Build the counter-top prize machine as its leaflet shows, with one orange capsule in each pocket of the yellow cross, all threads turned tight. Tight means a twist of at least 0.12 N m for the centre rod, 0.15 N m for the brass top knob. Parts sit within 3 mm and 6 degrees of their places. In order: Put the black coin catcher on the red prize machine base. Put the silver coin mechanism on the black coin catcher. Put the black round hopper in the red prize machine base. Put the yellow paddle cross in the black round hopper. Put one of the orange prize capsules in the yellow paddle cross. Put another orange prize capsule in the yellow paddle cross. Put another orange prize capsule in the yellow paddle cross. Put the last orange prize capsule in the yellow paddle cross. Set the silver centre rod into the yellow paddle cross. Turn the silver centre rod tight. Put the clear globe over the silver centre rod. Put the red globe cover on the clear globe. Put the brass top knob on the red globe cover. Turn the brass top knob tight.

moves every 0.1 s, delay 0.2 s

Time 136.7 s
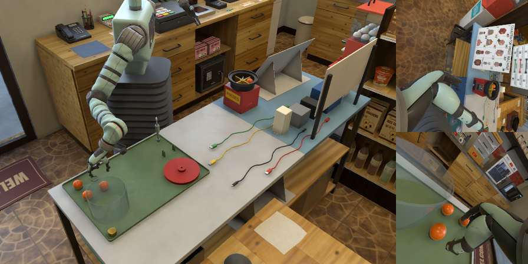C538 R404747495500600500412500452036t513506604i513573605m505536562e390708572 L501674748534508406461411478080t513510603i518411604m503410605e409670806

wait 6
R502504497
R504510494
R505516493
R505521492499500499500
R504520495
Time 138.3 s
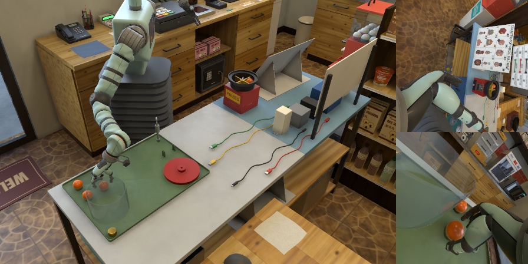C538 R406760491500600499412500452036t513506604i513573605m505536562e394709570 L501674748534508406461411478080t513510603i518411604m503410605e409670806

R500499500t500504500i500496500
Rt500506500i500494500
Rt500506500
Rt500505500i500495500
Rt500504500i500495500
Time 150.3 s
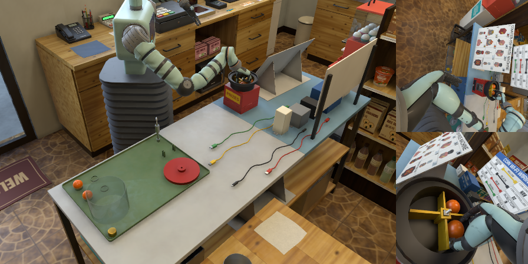C538 R566726642500600501600500501030t513510604i513567605m505537553e489702593 L502675748534508406461411478080t513510603i518411604m503410605e409669806

R493466482503504496500t500510500i500490499m500500505
R487476463506508492500t500510500i500490500m500500498
R483487452508511489500t499500500i500501500m500500502
R480494448509512489500t500498500i500505500
R479497448508513489500
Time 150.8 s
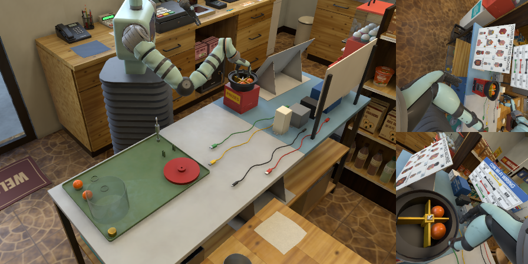C538 R562711632509599507599491493021t513515604i513561605m505536559e483703583 L502675748534508406461411478080t513510603i518411604m503410605e409669806

R478499448508513489500t500498500i499503500
R477501449508513490500t500493500i500507500
R475501450507513490500
R474502450506513490500
R473503451506513491500
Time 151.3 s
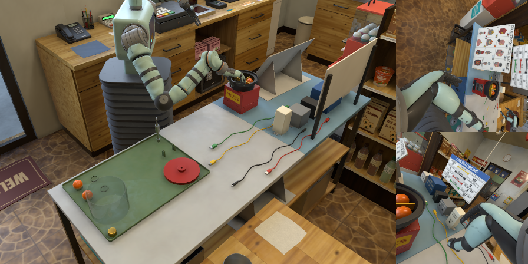C538 R552710605532593518591475467031t513509604i513570605m505536563e458710567 L502675748534508406461411478080t513510603i518411604m503410605e409669806

R472503452506514491500e448503489
R470503453505514491500e448503494
R469504454503514492500e450504501
R468505455502514493500
R467504457501515493500
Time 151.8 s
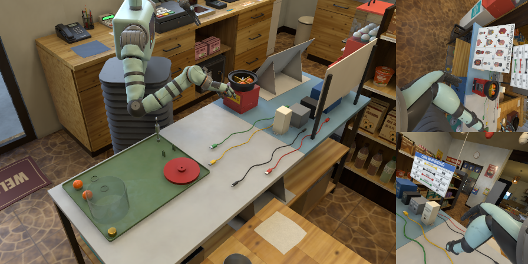C538 R537711578552584517575465443036t513506604i513572605m505536563e429712562 L501675748534508406461411478080t513510603i518411604m503410605e409670806

R466505457499515494500
R465506459498515494500
R464506461497516495500
R463506462496516497500e469504522
R462506463495516498500e472503522
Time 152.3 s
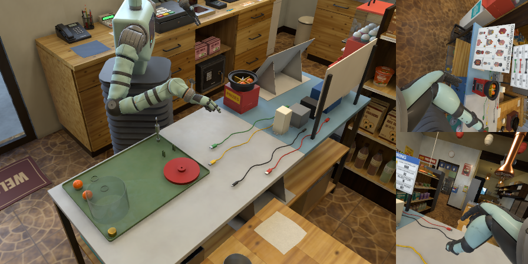C538 R519714554565576502552458426036t513506604i513572605m505536563e406714570 L501674748534508406461411478080t513510603i518411604m503410605e409669806

R461506465494517499500e476504524
R460507466493518501500
R459507468494517503500
R458507469495517504500
R457507471495517505500e486502520
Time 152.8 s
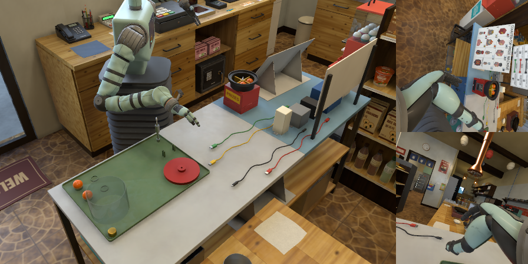C538 R497717534562574474527449419036t513506604i513572605m505536563e393715581 L501674748534508406461411478080t513510603i518411604m503410605e409669806

R456507473496517506500e488500517
R455508474498517506500e489499515
R454508475500517506500e490499513
R453508476502516506500e491498511
R453508478503516506500e491497509
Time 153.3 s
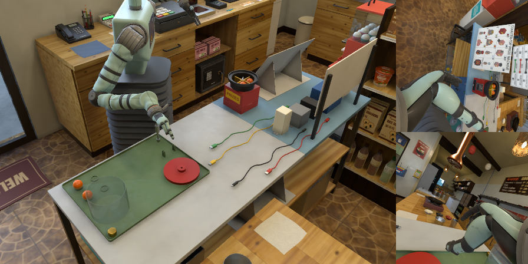C538 R472721518544576453507445417036t513506604i513572605m505536563e385715590 L501674748534508406461411478080t513510603i518411604m503410605e409669806

R452508479505516506500e491495507
R451509481506515505500e491494505
R451509482507515504500e490493503
R451509483509515504500
R450509485510514503500
